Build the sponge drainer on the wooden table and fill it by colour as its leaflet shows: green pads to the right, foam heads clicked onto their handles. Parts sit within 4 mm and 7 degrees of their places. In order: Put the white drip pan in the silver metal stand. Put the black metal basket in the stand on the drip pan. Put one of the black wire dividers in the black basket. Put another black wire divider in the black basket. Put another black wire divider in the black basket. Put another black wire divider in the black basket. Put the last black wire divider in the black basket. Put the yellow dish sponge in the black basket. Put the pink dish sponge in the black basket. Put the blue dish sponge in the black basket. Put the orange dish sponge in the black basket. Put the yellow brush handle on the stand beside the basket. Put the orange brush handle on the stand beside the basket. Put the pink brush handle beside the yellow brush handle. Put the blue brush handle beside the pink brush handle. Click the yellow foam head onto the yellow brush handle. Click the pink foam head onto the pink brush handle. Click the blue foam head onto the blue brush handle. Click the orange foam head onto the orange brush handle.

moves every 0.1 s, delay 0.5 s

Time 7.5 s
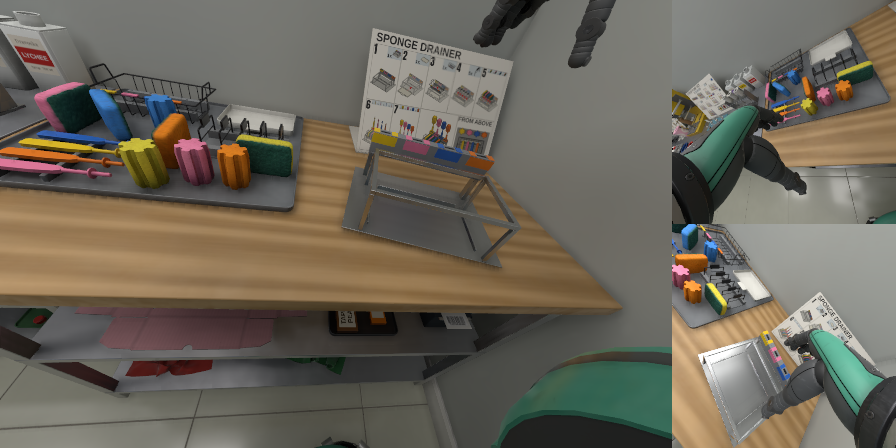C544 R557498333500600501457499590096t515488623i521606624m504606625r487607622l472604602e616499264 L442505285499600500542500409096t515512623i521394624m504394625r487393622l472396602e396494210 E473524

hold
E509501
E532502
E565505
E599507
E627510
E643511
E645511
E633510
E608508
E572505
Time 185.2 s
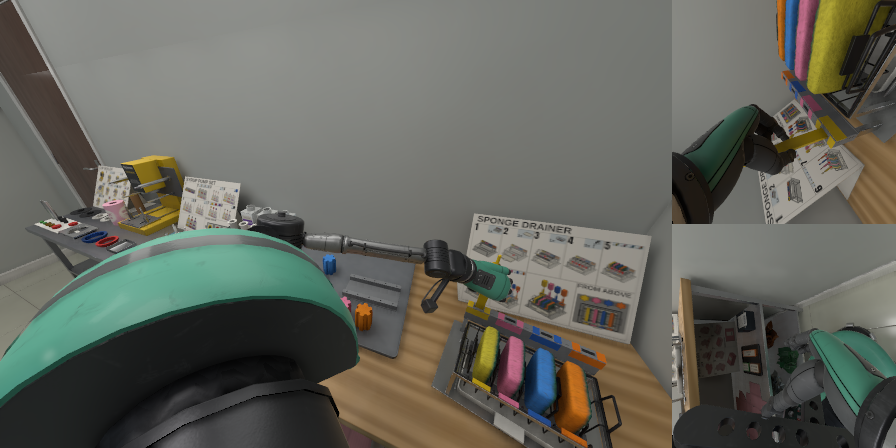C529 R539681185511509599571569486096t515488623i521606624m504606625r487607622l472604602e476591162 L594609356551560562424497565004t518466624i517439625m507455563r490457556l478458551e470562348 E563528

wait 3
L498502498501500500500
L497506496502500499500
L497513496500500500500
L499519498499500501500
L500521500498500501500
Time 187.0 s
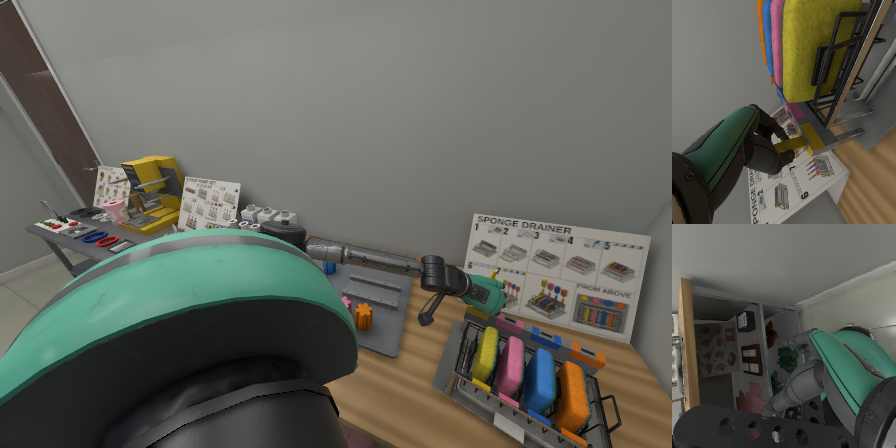C529 R539681185511509599571569486096t515488623i521606624m504606625r487607622l472604602e476591163 L593619355550560562424497565004t516466624i516439625m507455563r490457556l478458551e470566347 E563528

hold
Lt500502500m500500501r500500501l500500501
L498496497t500502500i499500500m500501505r500500503l500501501
L493490491m500501506r500501503l501502505
L483485487499500502500m500500506r500502507l500501503
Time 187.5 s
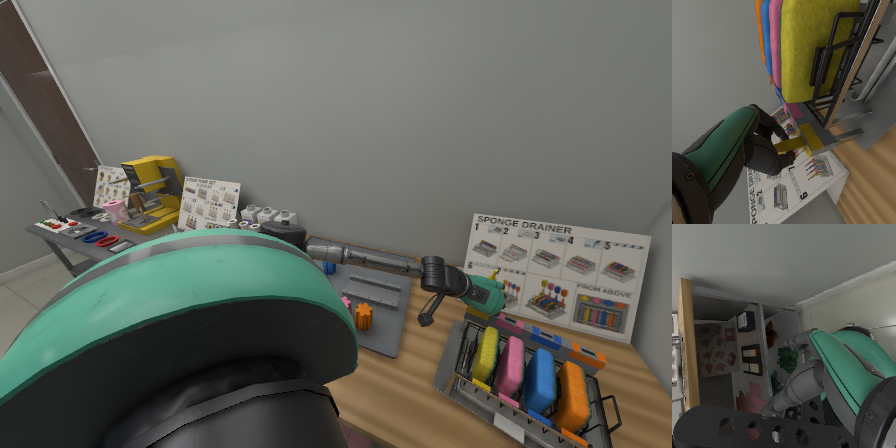C529 R539681185511509599571569486096t515488623i521606624m504606625r487607622l472604602e476591162 L593619354550561562424496565009t515469624i516435626m507455563r490457556l478458551e470566346 E563528

L471481485498502505500m500500503l501502504
L461484492498505509500m500500502r500500504l501502503
L453493505497508514500m500500502r500500502l501501503
L449502517495509517500r500500502
L445505522494511519500m500500502
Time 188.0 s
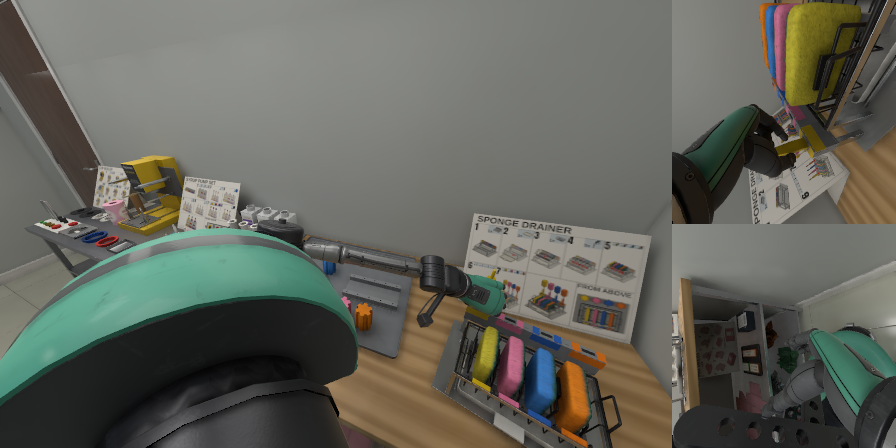C529 R539681185511509599571569486096t515488623i521606624m504606625r487607622l472604602e476591162 L590616351550561561424496565012t515472624i515434626m507456568r490459560l479460555e467564347 E563528

L442505523494512521500m500500502l500500501
L441505522494513522500m500500502
L440505522493512522500m500500502
L440506522493512521500
L440506523493512521500
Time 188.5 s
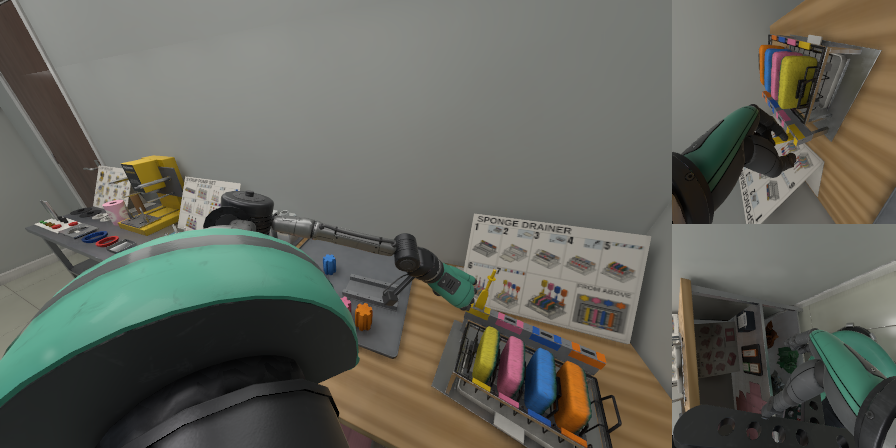C529 R539681185511509599571569486096t515488623i521606624m504606625r487607622l472604602e476591162 L566614354541575552436483575012t515472624i515434626m507456571r490459566l479461559e453547347 E563528

L440507523494513522500
L440507523494512522500
L440507522494512522500
L440508522494512522500
L440508522494512523500
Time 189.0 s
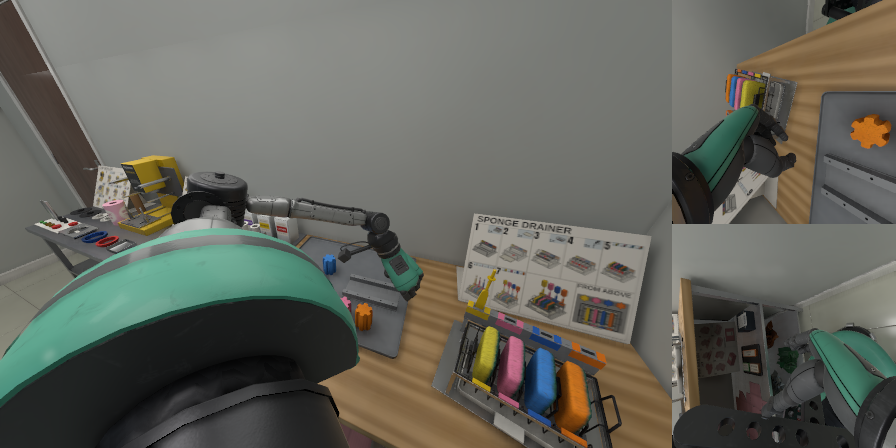C529 R539681185511509599571569486096t515488623i521606624m504606625r487607622l472604602e476591162 L535618364520591537462473588011t515472624i515434626m507457574r490459566l479461559e445539344 E563528

L440508522494512523500
L440508521495513522500
L439509521495513522500
L439509521495512522500
L439510521494512522500
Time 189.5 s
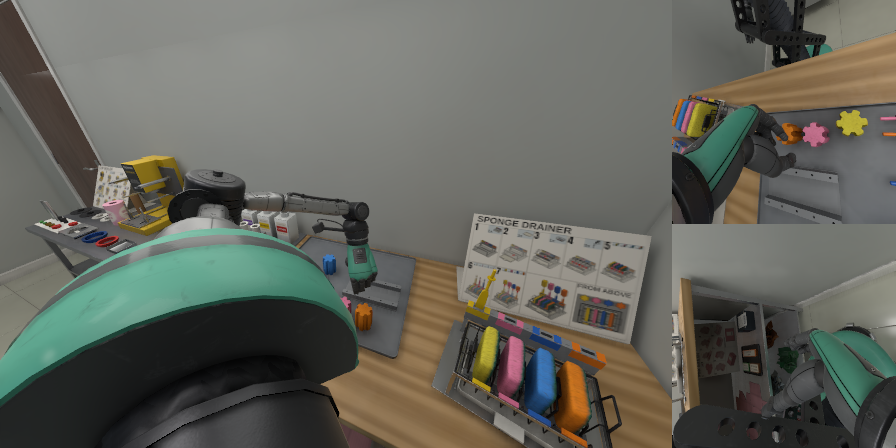C529 R539681185511509599571569486096t515488623i521606624m504606625r487607622l472604602e476591162 L504622375492596526492474596011t515472624i515434626m507457574r490459566l479461559e446539344 E563528

L439511520494513522500
L442516519495512522500
L452526516497511520500
L465536511498509516500
L481535506499507510500
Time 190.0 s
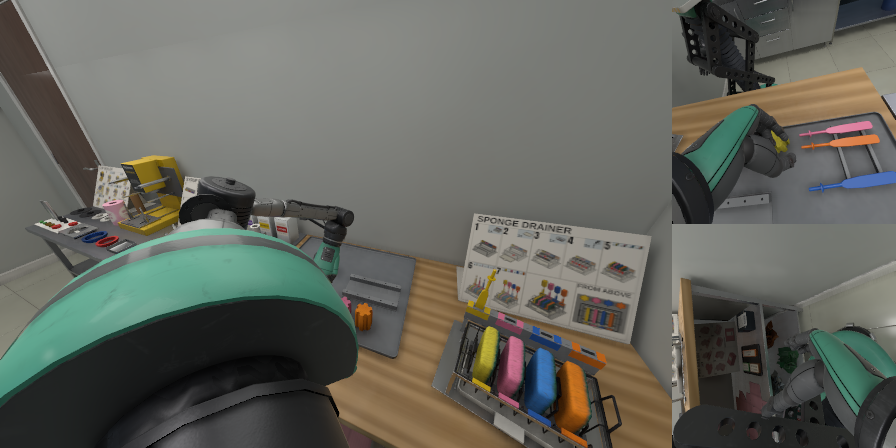C529 R539681185511509599571569486096t515488623i521606624m504606625r487607622l472604602e476591162 L473626385463590522521485597011t515472624i515434626m507457574r490459566l479461559e449544345 E563528

L492528502500504506500e515518500
L498515501501502502500
hold
hold
hold
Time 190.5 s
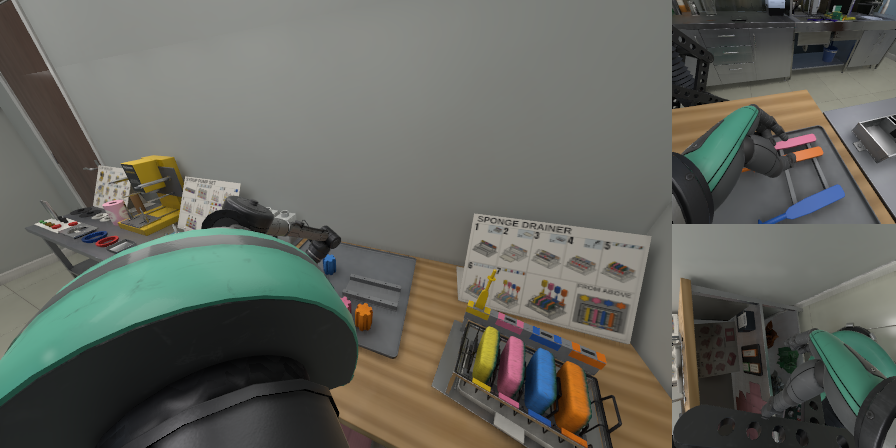C529 R539681185511509599571569486096t515488623i521606624m504606625r487607622l472604602e476591162 L451639392442578524539500592011t515472624i515434626m507457574r490459566l479461559e455556346 E563528

L500501500
L500507500
L501512501500501500500
L501516501
L501515502500501500500
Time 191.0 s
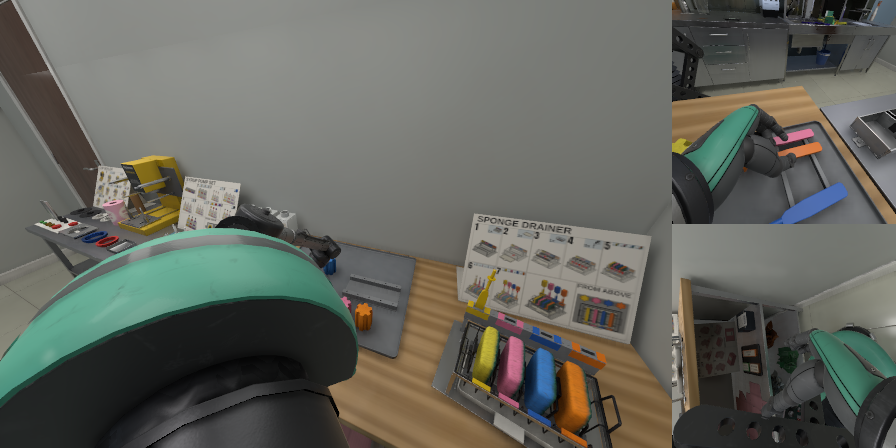C529 R539681185511509599571569486096t515488623i521606624m504606625r487607622l472604602e476591162 L450643393441577526541500591011t515472624i515434626m507457574r490459566l479461559e457558346 E563528

L501512502
L502507503
L501504502
L501504501
hold
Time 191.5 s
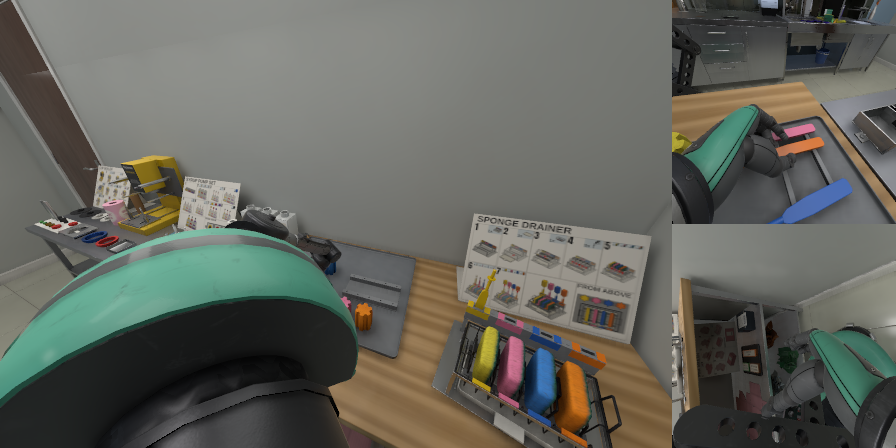C529 R539681185511509599571569486096t515488623i521606624m504606625r487607622l472604602e476591162 L451648393442577527542500591011t515472624i515434626m507457574r490459566l479461559e461563346 E563528

hold
hold
hold
hold
hold
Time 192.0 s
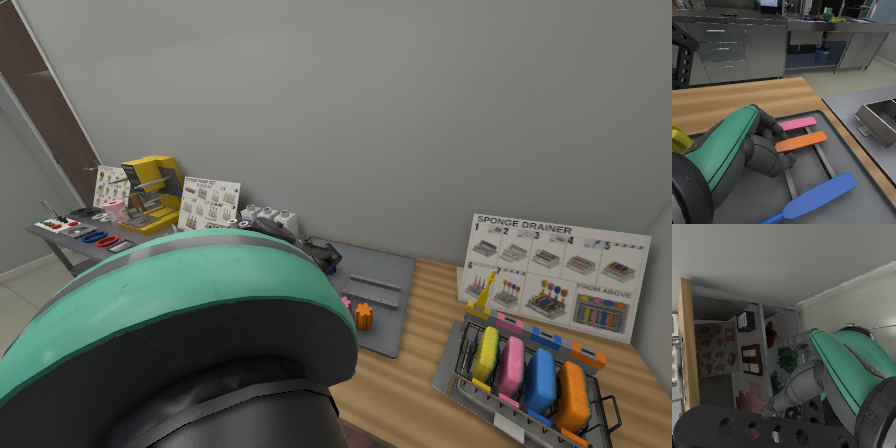C529 R539681185511509599571569486096t515488623i521606624m504606625r487607622l472604602e476591162 L451651394442577527542500591011t515472624i515434626m507457574r490459566l479461559e463565346 E563528

L500499499
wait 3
Lt500496500i500506500
hold
L500500500t500496500
Lt500494499i501508498
Lt502479493i504522491m500500498r500500498l500499498
Lt504467485i507533483m500500497r500500497l501500497
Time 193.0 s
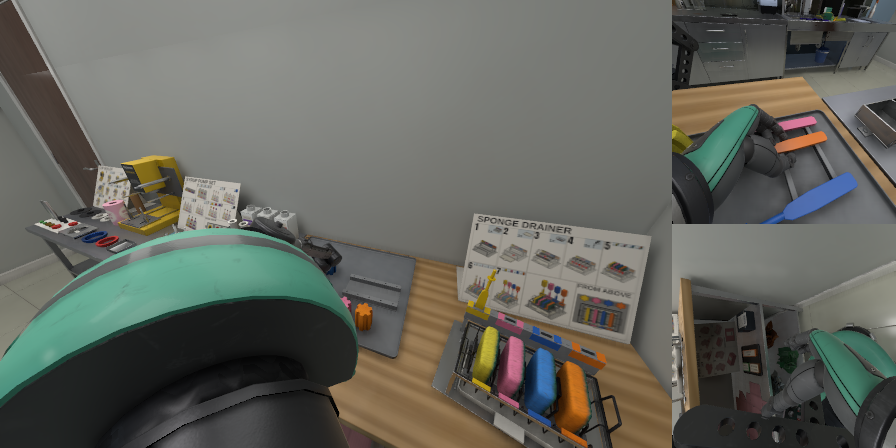C529 R539681185511509599571569486096t515488623i521606624m504606625r487607622l472604602e476591162 L451651394442577527542500591011t515472624i515434626m507457574r490459566l479461559e463565346 E563528

L500497500t503469486i506530485m500500497l501500497
L500491500t503471488i505528487m500500497r500500497l501499497
L500480500t503473489i506527487m500500497r500500497l501499498
L500468500t503475489i505526488m500500497l500500498
L508460497500498498500t502477491i504523490m500500497r500500497l500500498
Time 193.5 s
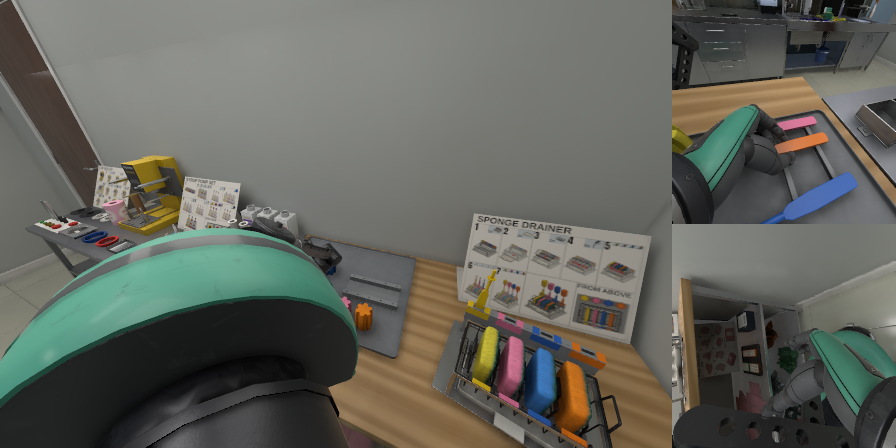C529 R539681185511509599571569486096t515488623i521606624m504606625r487607622l472604602e476591162 L451651394442577527542500591005t515468624i516440625m507456572r490459564l479461557e463565346 E563528

L523459492501495495500t502479492i504521491m500500497l500500498
L540465487502491492500t502480493i503520492m500500497r500499497l500499498
L553474484502489490500m500500497
L560482482502488489500l500499499
L562485481502488489500t503480493m500499498r499499498l500499499
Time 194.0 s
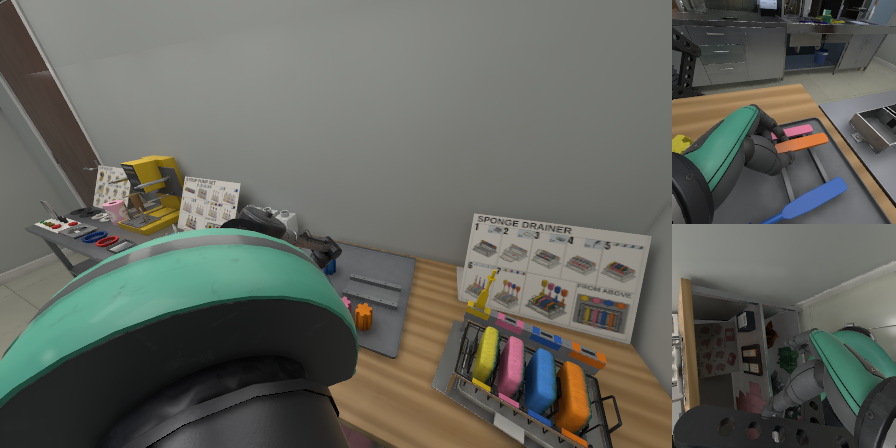C529 R539681185511509599571569486096t515488623i521606624m504606625r487607622l472604602e476591162 L452640393442577527541499591005t515468624i516440625m507456568r490460560l479461554e457556346 E563528

L562485480503487489500
L562485479503487489500t504478492i504521491r500499499
L562485479503488489500
L563485479502488488500t503477491i504522490r500499500
L562485480502488488500t502476491i503523490
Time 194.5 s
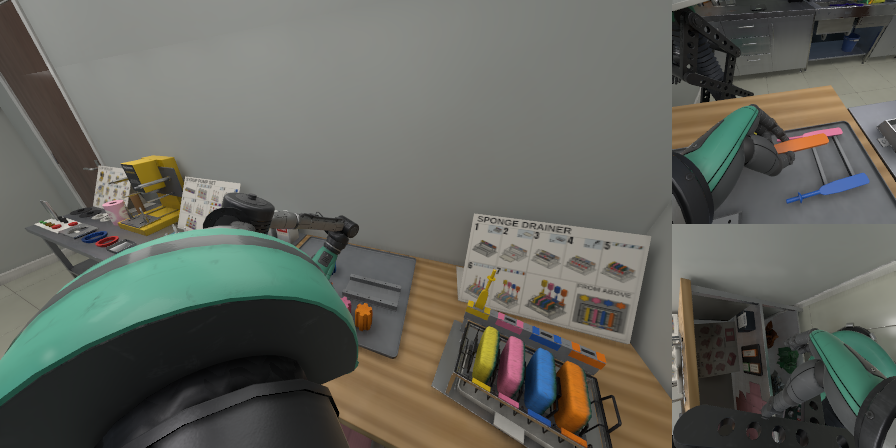C529 R539681185511509599571569486096t515488623i521606624m504606625r487607622l472604602e476591162 L477627385452585521524490596005t515468624i516440625m507456564r490459557l479459551e456551347 E563528

L562485480503488489500
L560485480503488489500t503474489i502525488
L556486481503489489500t507476490i495525487e516502502
L546488484502491491500t512478491i497525488
L535491489501493493500i503523490
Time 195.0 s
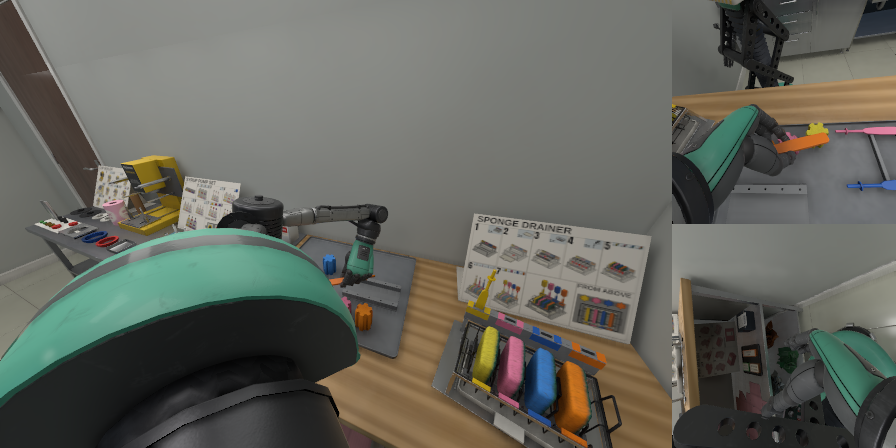C529 R539681185511509599571569486096t515488623i521606624m504606625r487607622l472604602e476591162 L509619375465592517501483598005t516468624i519440625m507455563r490457556l478459551e462554348 E563528

L522495493501495495500
L510498497t503476491i504522491
hold
L500500500t499475491i504523490
hold
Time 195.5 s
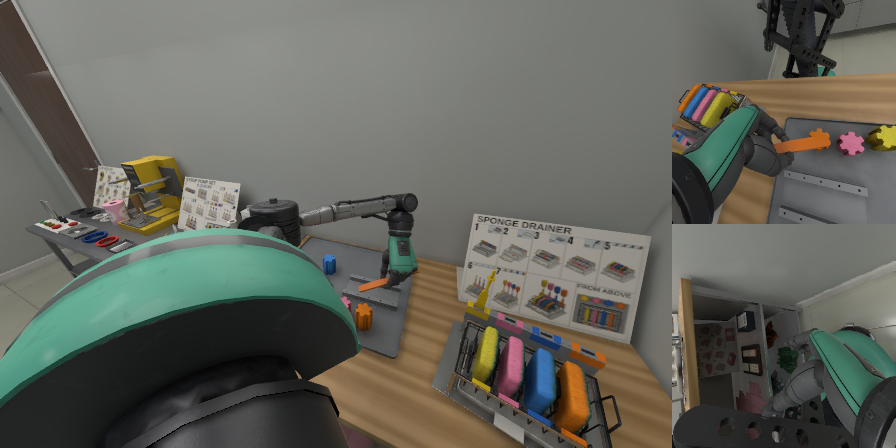C529 R539681185511509599571569486096t515488623i521606624m504606625r487607622l472604602e476591162 L534613367477596516481480596005t518469624i516441625m507455563r490457556l478459551e470556349 E563528

Lt498477491 B501499501
Lt502478491 B506492501
Lt506480492 B514480502
Lt509480493 B522469503
B525465503
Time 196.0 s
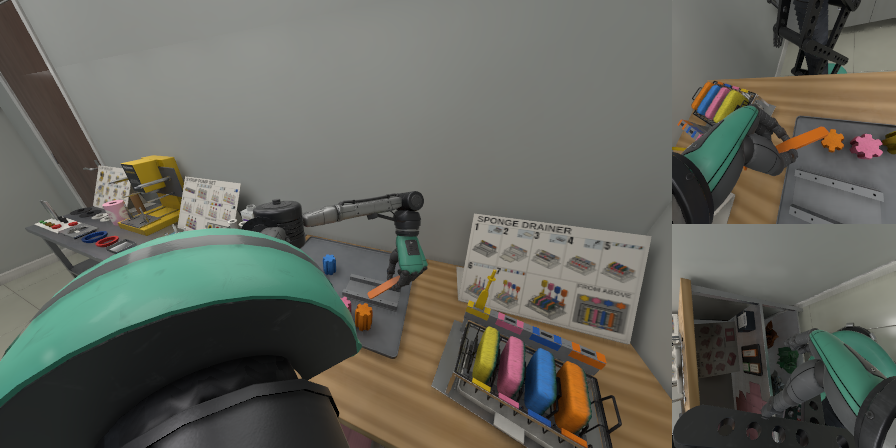C529 R539681185511509599571569486096t515488623i521606624m504606625r487607622l472604602e476591162 L537612366478596516478479595005t518468624i522440626m507455563r490457556l478459551e471556349 E563528

Lt509478492i496524488 B523469503
B515480502
Lt509478492i498523489
Lt507476491i500523490
Lt503475490i504521491
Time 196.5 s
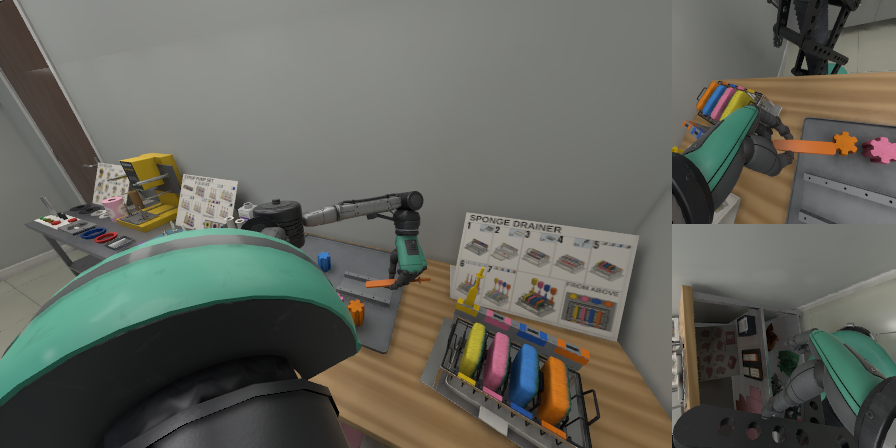C529 R539681185511509599571569486096t515488623i521606624m504606625r487607622l472604602e476591163 L537612366479596516478480595004t515467624i524441626m507455563r490457556l478459551e471556349 E563528

Lt497474490i504522491
Lt496475490i502524489
Lt499476490i496528486
Lt503478491i499526488
Lt502479492i504522491
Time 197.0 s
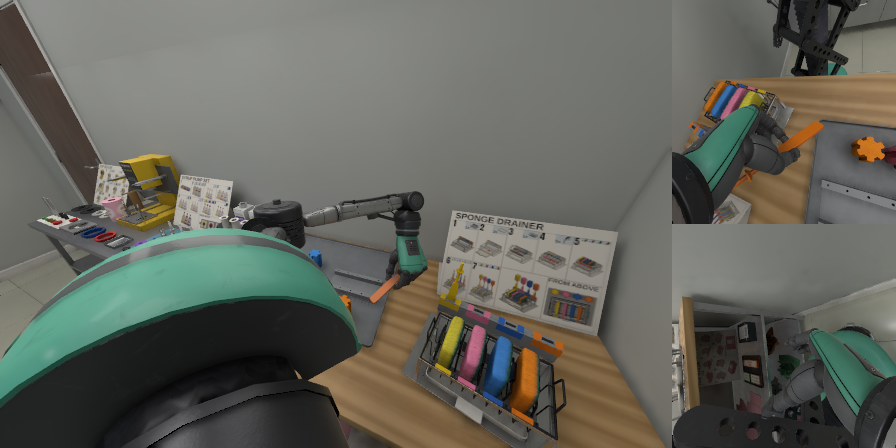C530 R540681185511509599572568486096t515488623i521606624m504606625r487607622l472604602e477591162 L538612366479596516478480596005t526468624i519441625m507455563r490457556l478459551e472556348 E563528

hold
Lt499478492i501524490
L501497499
L501487499500499500500
L503474499500498498500
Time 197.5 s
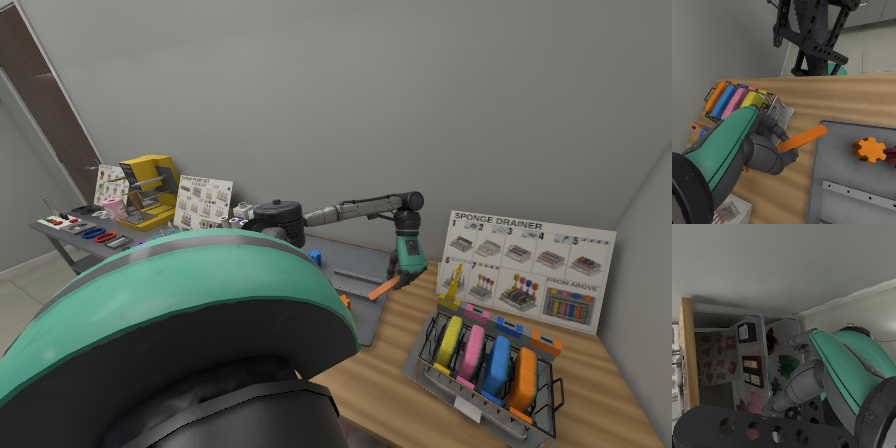C529 R539681185511509599571569486096t515488623i521606624m504606625r487607622l472604602e476591162 L537612366479596516479480595005t522467624i519440626m507455563r490457556l478459551e471556349 E563528

L511460496501496496500t501480492i501522490
L523454492501494494500i501521491
L541464486502491492500t500481493i503520492
L555481481502489490500t499478492i504522491
L562497479503488489500t499476490i505524489
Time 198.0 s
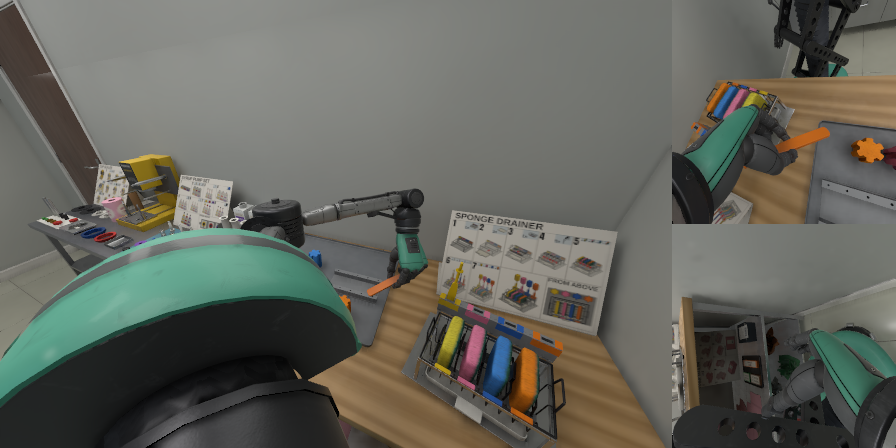C529 R539681185511509599571569486096t515488623i521606624m504606625r487607622l472604602e476591162 L537607366479597516477480595005t520468624i518440626m507455563r490457556l478459551e470555349 E563528

L563506479503488489500
L563511479503488489500e529509495
L564512478503488488500t498475490i505525489
L564512478504488488500i505526488
L563514477504488488500
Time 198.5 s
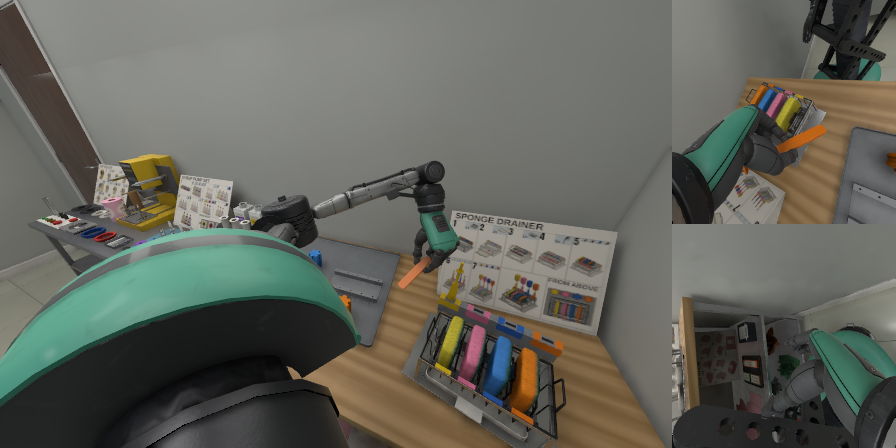C529 R539681185511509599571569486096t515488623i521606624m504606625r487607622l472604602e476591162 L559593359491598517460481590005t521468624i515440625m507455563r490457556l478459551e479555350 E563528

L563513478504489488500
L563513478503489488500
L560512479503489489500t499476491i505525489
L555511481503490490500
L544508485503492491500
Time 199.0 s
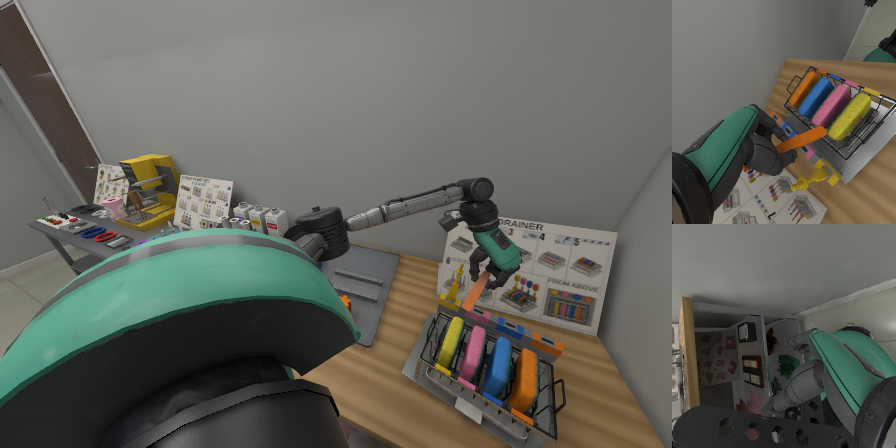C529 R539681185511509599571569486096t515488623i521606624m504606625r487607622l472604602e476591162 L591599348505598521439486578005t519468624i516440625m507455563r490457556l478459551e496561346 E563528

L531507489503494493500t499477491i505524490
L516504495
Lt499478491i504523490
Lt500478492
Lt501479492i503523490
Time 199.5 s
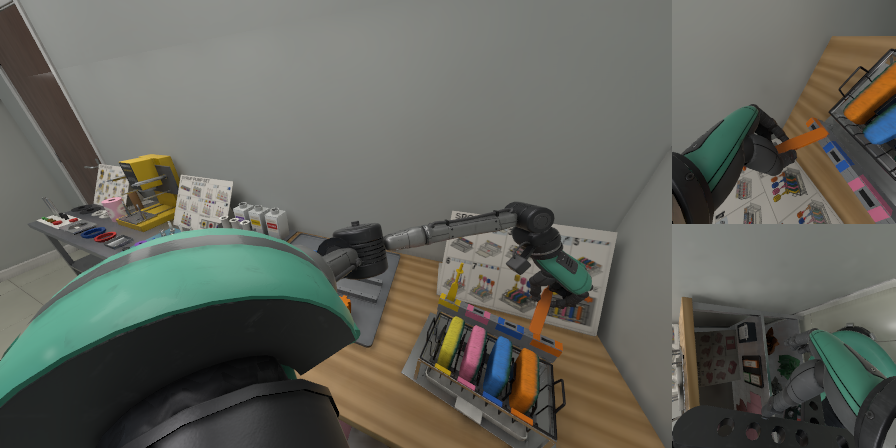C529 R539681185511509599571569486096t515488623i521606624m504606625r487607622l472604602e476591162 L620604338517595527425494566005t518468624i515440625m507455563r490457556l478459551e513565337 E563528

Lt507480493i495522490
Lt511480493
Lt512479493
L501500500t508478492i504520492
Lt503478492i503519492
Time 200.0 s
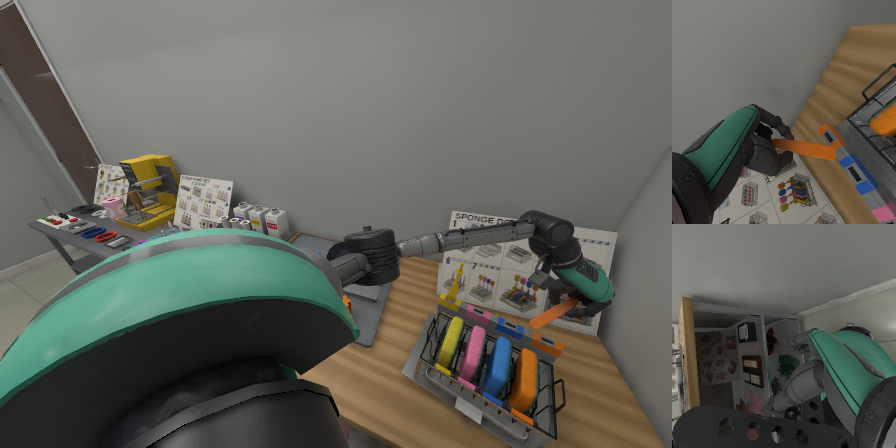C529 R539681185511509599571569486096t515488623i521606624m504606625r487607622l472604602e476591162 L624605337519594529423496564002t509466623i525442625m507455563r490457556l478459551e515565335 E563528

hold
L500500500t500477492i503520492
Lt500476491i504522491
Lt500475490i504523490
L500501500502501499500t500476491i504523490
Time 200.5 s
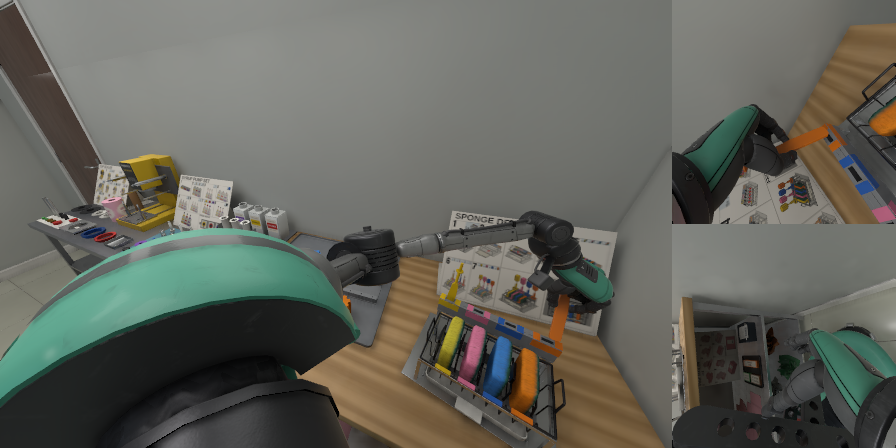C529 R539681185511509599571569486096t515488623i521606624m504606625r487607622l472604602e476591162 L624605337519594529423496564006t519469624i516441625m507455563r490457556l478459551e515565335 E563528

L499503500504504498500t501477491
L499505500506507497500e494501504
L499507500507508496500t507479492e494501504
L499507500506507497500t509479492
L500507500
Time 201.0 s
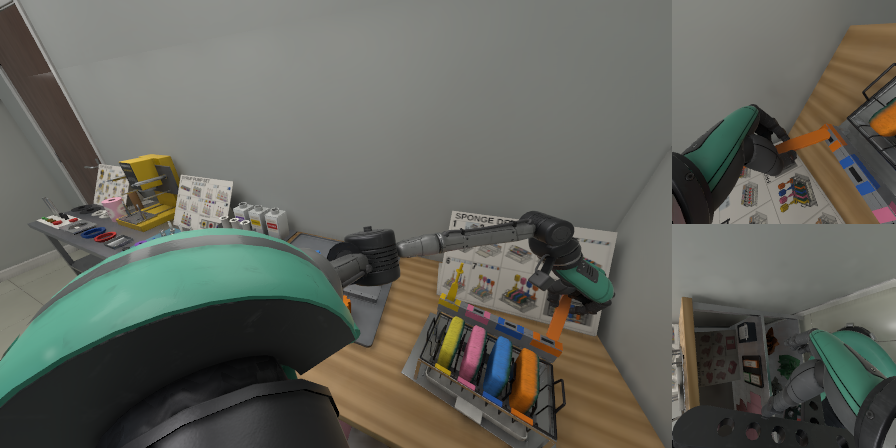C529 R539681185511509599571569486096t515488623i521606624m504606625r487607622l472604602e476591162 L625605337520593530423496564005t516468624i522440626m507455563r490457556l478459551e515565335 E563528

L501506501t510479492
L502505502
L502503503500500499500
L502502502502500498500t507479492
L500500501504500497500
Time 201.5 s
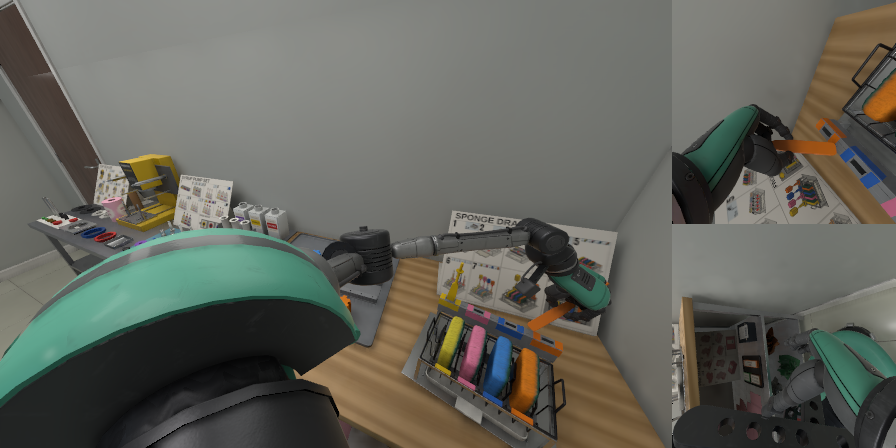C529 R539681185511509599571569486096t515488623i521606624m504606625r487607622l472604602e476591162 L624608337527589536430493571004t514467623i524441626m507455563r490457556l478459551e513566336 E563528

L498499498506500496500
L496498495507500494500
L494499492509500493500t507478492i497524489
L492499490513500490500
L490500488517500487500i499523490
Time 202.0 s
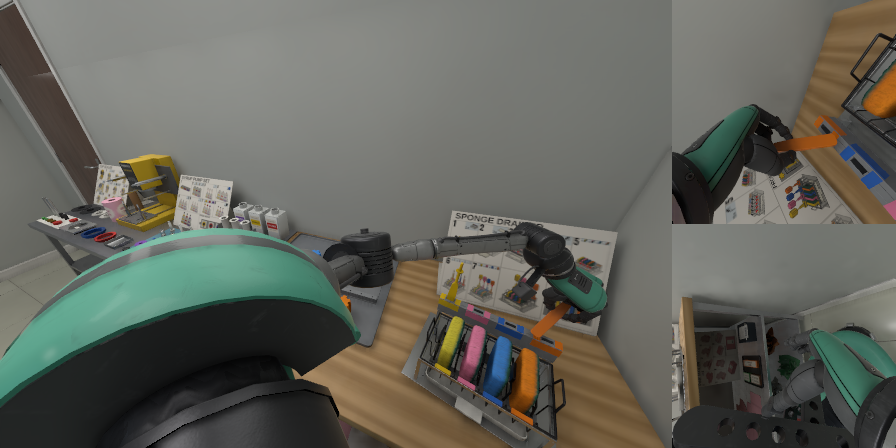C529 R539681185511509599571569486096t515488623i521606624m504606625r487607622l472604602e476591162 L625610338529588538430493571005t518468624i523441626m507455563r490457556l478459551e513567336 E563528

L490501487517500487500t500478492i503518493
L492502488514500489500t495480493
L494502491511500492500t492482494
L496502494508500494500t491483494
L498501496505500496500t492484495i503518493
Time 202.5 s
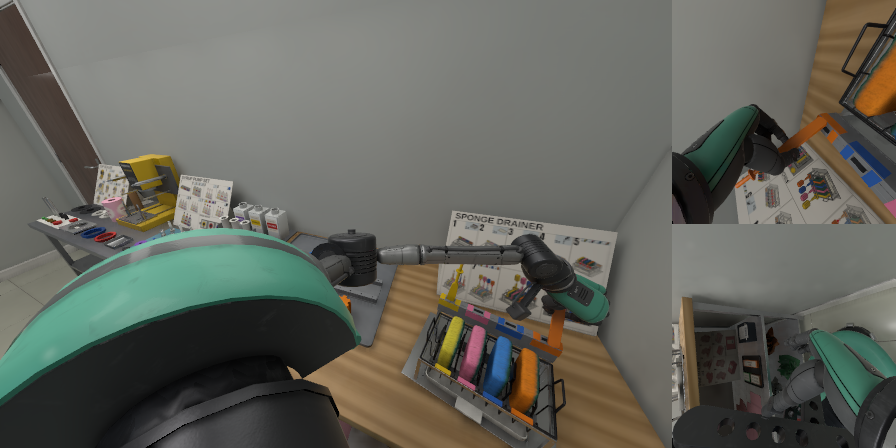C529 R539681185511509599571569486096t515488623i521606624m504606625r487607622l472604602e476591162 L623609335542573554428490569004t528467624i516442625m507455563r490457556l478459551e504570339 E563528

L499501498t493485495i503517493
Lt494485495
Lt495485495
Lt496484494i503518493
L500498500t497480492i504521491
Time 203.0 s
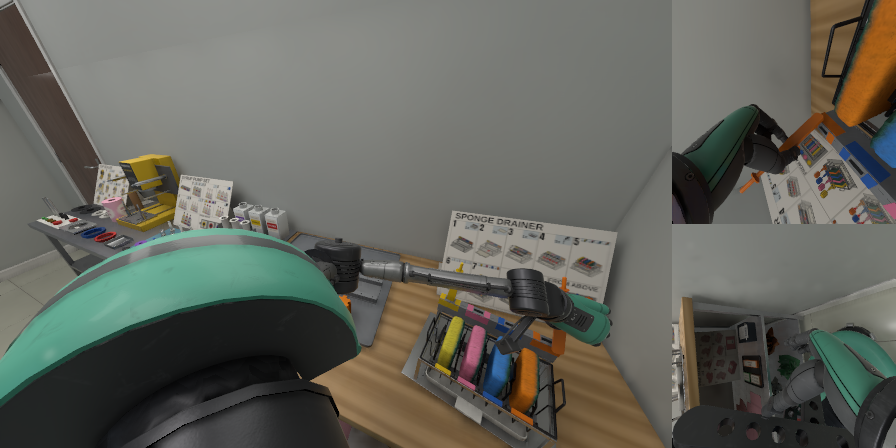C529 R539681185511509599571569486096t515488623i521606624m504606625r487607622l472604602e476591162 L620609331551556565427488567004t524467624i515440626m507455563r490457556l478459551e498575339 E563528

L500492500499500501500t498479492i504522491
L500486501498500502500t499476491i505524489
L502487504494500505500t499475490i505526488
L505491506490500508500
L508493510485500512500
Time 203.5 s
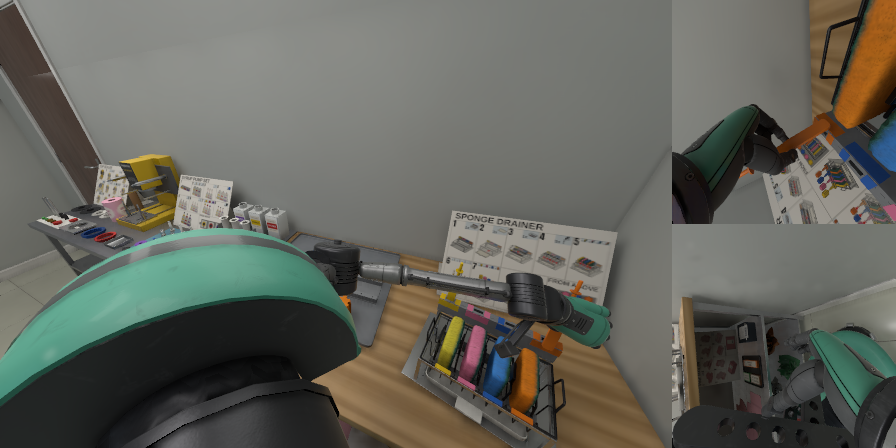C529 R539681185511509599571569486096t515488623i521606624m504606625r487607622l472604602e476591162 L620609331551556566427488567005t520468624i516440625m507455563r490457556l478459551e498575339 E563528

L509493511482500514500
L509493511482500514500t498476490i505525489
L508494509483500512500
L506495507487500510500t498477491i505524489
L504497505491500507500
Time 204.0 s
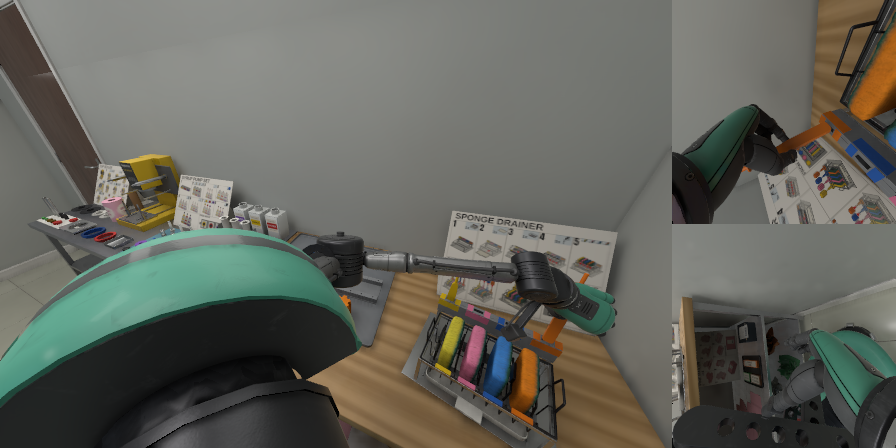C529 R539681185511509599571569486096t515488623i521606624m504606625r487607622l472604602e476591162 L621605333544569558428489569005t519468624i516441625m507455563r490457556l478459551e502569340 E563528

L502498503495500503500
L500499501498500501500
hold
hold
Lt499478492i505523490
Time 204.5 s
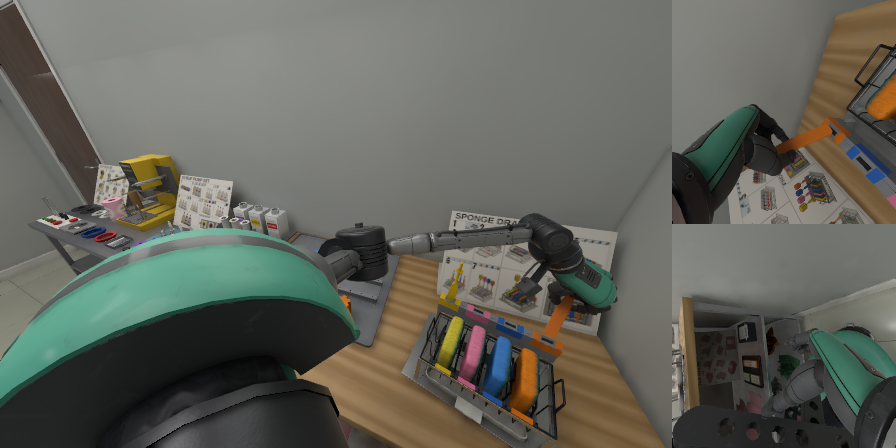C529 R539681185511509599571569486096t515488623i521606624m504606625r487607622l472604602e476591162 L624603336528588537430492571005t518468624i516440625m507455563r490457556l478459551e512564337 E563528

L500501500501499497500
L500503501503497491500
L498504501504496486500
L497504500504496485500
L498502500503497489500
Lt501478492i504522491
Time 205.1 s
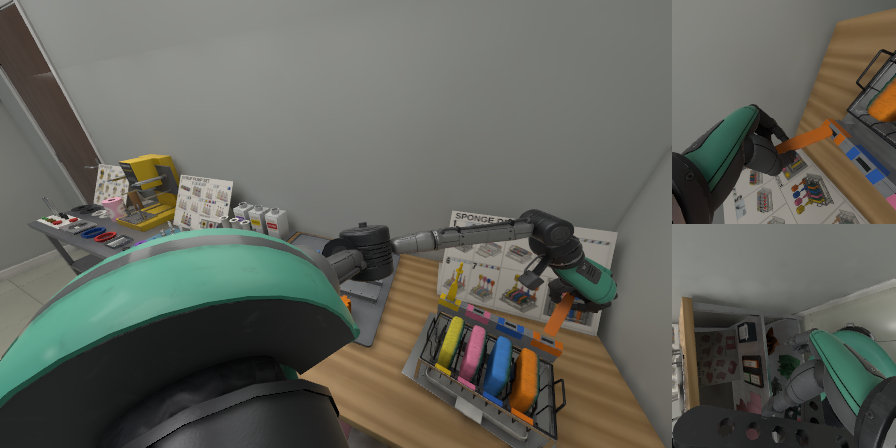C529 R539681185511509599571569486096t515488623i521606624m504606625r487607622l472604602e476591162 L624603336528589536430493571005t517468624i515440625m507455563r490457556l478459551e512565337 E563528

L501500500501500498500
Lt501479492
hold
L500500500499500500500
L500502500498498499500
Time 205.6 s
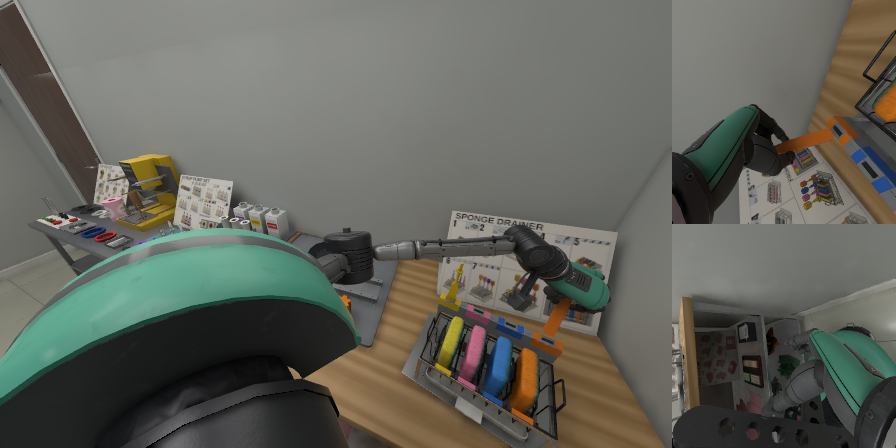C529 R539681185511509599571569486096t515488623i521606624m504606625r487607622l472604602e476591162 L624604337542580543426504567005t515468624i516440625m507455563r490457556l478459551e504569340 E563528

L500505500497496497500e497501501
L500507500497496497500t501478491i504523490
L500508500497496497500
L500508500
L501507500499499499500t504476491i502525489
